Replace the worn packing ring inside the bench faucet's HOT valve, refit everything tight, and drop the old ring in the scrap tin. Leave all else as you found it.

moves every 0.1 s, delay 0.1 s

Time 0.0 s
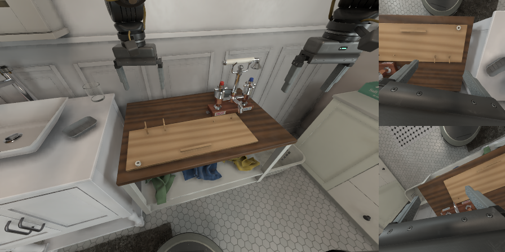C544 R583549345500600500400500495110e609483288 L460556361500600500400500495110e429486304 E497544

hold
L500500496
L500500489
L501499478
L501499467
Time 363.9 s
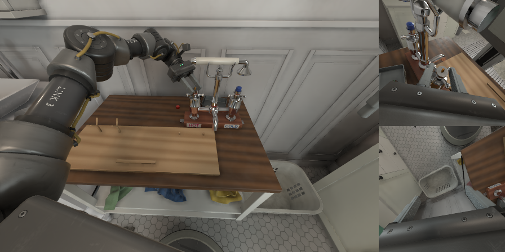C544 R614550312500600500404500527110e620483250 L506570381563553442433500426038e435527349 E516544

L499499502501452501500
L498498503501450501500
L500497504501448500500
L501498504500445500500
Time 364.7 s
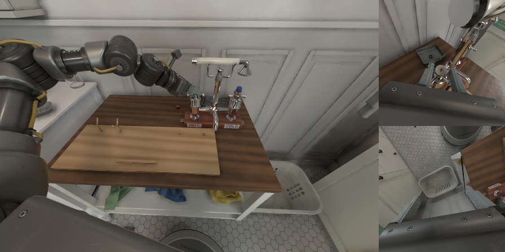C544 R614549312500600500404500527110e620483250 L506570383564554555566499424038e400527341 E516544

L499499503502459500500
L499498502501465500500e585447498
L498498501501472501472e579448487
L498498501501481501500
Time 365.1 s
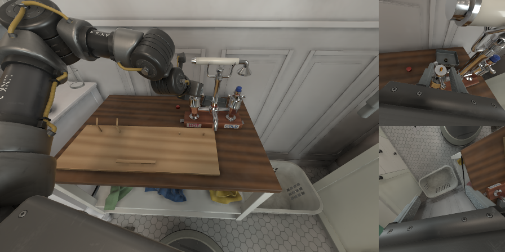C544 R614550312500600500404500527110e620483250 L505570383533553578592499462038e427509341 E516544

L498499501
L498500502
hold
hold
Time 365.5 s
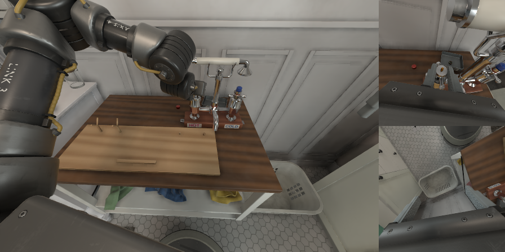C544 R614549312500600500404500527110e620483250 L505569383526553581595500470026e435505339 E516544

hold
L501500501500505500500
L502500501500511500500
L502501500499519500500e451521505
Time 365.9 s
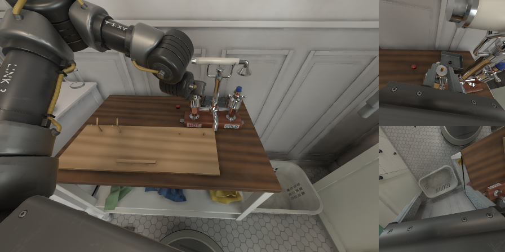C544 R614550312500600500404500527110e620483250 L505569384529553580594500466026e433505340 E516544

L503501500499525500500
L503501500499530500500
L503501499500532500500
L503501499500533499500
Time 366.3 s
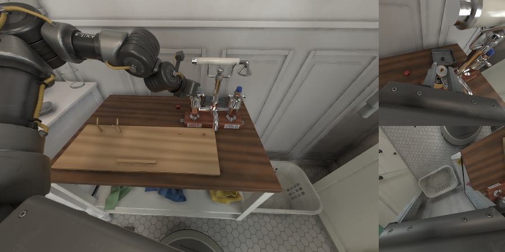C544 R614549312500600500404500527110e620483250 L506569383553554566578500437026e411516341 E516544

L503501498500534499500e459532493
L502501498500534499500
L502501498500535500500
L502501498500535500500
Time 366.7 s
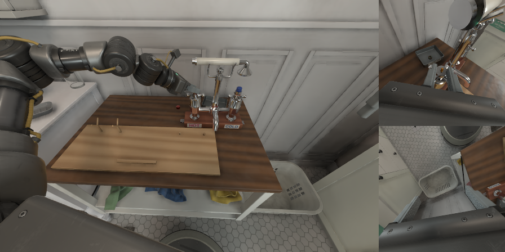C544 R614550312500600500404500527110e620483250 L506570383576553537543500410025e394529339 E516544

L502501498500535500500
L502501498500535500500
L500500500500492500500
L500500501
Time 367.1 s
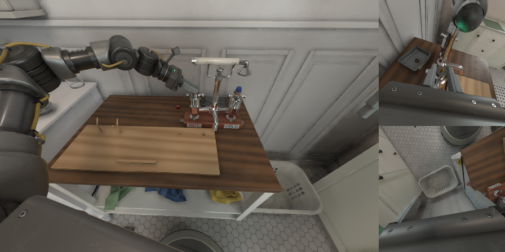C544 R614550312500600500404500527110e620483250 L506570382584553506507500400026e395533340 E516544

hold
hold
hold
L500500500499501500500
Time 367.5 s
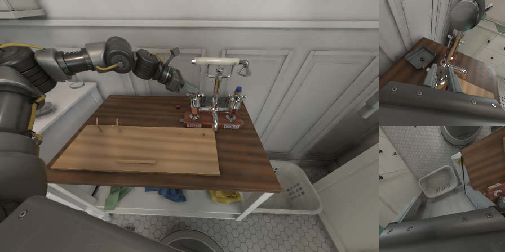C544 R614550312500600500404500527110e620483250 L506570382583553519522501402025e393533339 E516544

L500500499499504500500
L499500499499506500500
L499500499499507500500
hold
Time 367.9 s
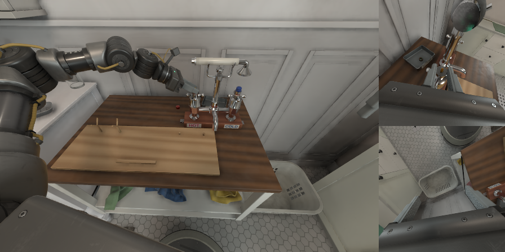C544 R614550312500600500404500527110e620483250 L506570382583553515517500402025e393533339 E516544

L500500500500503500500
hold
hold
L500500500500502500515
hold
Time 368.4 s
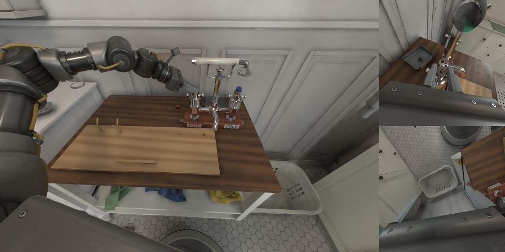C544 R614550312500600500404500527110e620483250 L506570383584553513516500401026e393533339 E516544

hold
L500500499
L500496499
L500491499
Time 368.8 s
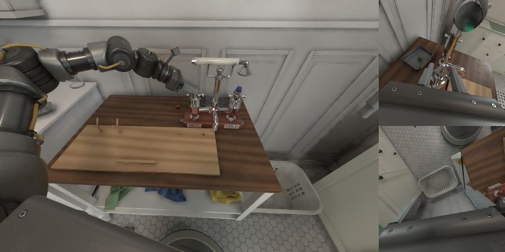C544 R614550312500600500404500527110e620483250 L506570382584553512515500401040e394533339 E516544

L499483501500500500496e500488497
L497476504
L491476512500501500500
L482485523
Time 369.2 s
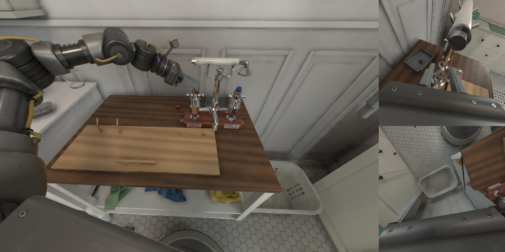C544 R614550312500600500404500527110e620483250 L504562384584553512514500401036e394529338 E516544

L473498534500501500500
L468510541500502500500
L468521541
L472531536500502500500
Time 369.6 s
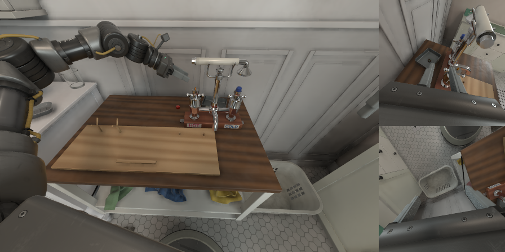C544 R614550312500600500404500527110e620483250 L495562396584553510512500401036e394529338 E516544

L476541530500502500500
L480548524500502500500
L485553518500502500500
L490556512500502500500
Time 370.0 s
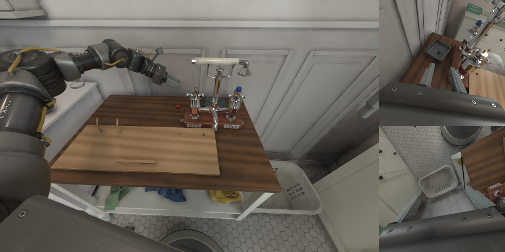C544 R614550312500600500404500527110e620483250 L485581408585553507509499400036e397539342 E516544

L494555507500502500500
L496552503
L497542502500501500500
L498530501
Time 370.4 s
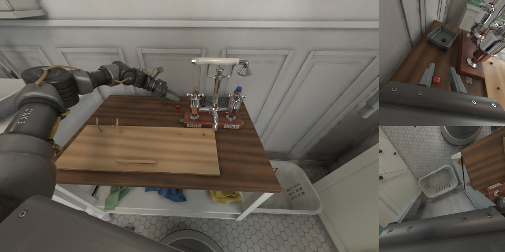C544 R614550312500600500404500527110e620483250 L483601410585553505506499400036e399549344 E516544

L500517500
hold
hold
hold
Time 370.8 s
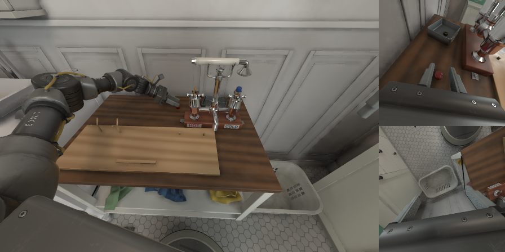C544 R614550312500600500404500527110e620483250 L483605410585553505506499400036e400552345 E516544

L499500500
hold
hold
L500506501500501501500
L501512502501502501500
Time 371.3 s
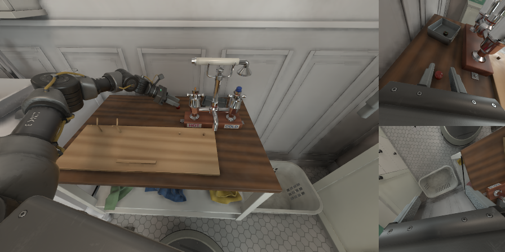C544 R614550312500600500404500527110e620483250 L483605410585553505506499400036e400552345 E516544

L501516502
L500515501
L499510500
hold
